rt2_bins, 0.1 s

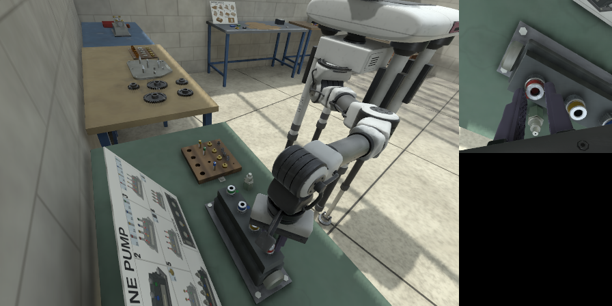R 818 316 144, 0 0 -100, 57 -82 0, 22. Base. Camera 1063 439 596, -49 -60 -64, -81 58 8

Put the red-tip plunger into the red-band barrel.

0 128 128 128 128 128 128 198 128 128 128
